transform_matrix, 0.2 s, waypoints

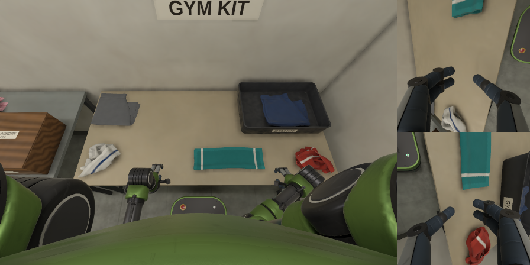R 274 -418 131, 50 6 -87, 87 0 50, 34, tips 0 -26 145, 12 25 147, -12 25 147. L 290 201 160, 57 -7 -82, -82 1 -57, 34, tips 0 26 145, 12 -25 147, -12 -24 147. Base. Head 0 64. Camera 95 -1 1028, 44 0 -90, 0 -100 0
right matrix: -0.031 0.867 0.497 0.274 0.998 -0.001 0.065 -0.418 0.057 0.498 -0.865 0.131; gripper: 0.034; thumb: 0.000 -0.026 0.145; index: 0.012 0.025 0.147; middle: -0.012 0.025 0.147
left matrix: -0.044 -0.819 0.572 0.290 -0.998 0.005 -0.070 0.201 0.055 -0.573 -0.817 0.160; gripper: 0.034; thumb: 0.000 0.026 0.145; index: 0.012 -0.025 0.147; middle: -0.012 -0.024 0.147
base: 0.000 0.000 0.000
head: -0.001 1.116

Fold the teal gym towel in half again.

right matrix: -0.066 0.866 0.495 0.278 0.997 0.034 0.075 -0.410 0.048 0.498 -0.866 0.133; gripper: 0.041; thumb: 0.000 -0.030 0.145; index: 0.012 0.029 0.147; middle: -0.012 0.028 0.147
left matrix: -0.045 -0.818 0.573 0.289 -0.998 0.005 -0.070 0.201 0.055 -0.575 -0.817 0.161; gripper: 0.033; thumb: 0.000 0.026 0.146; index: 0.012 -0.025 0.146
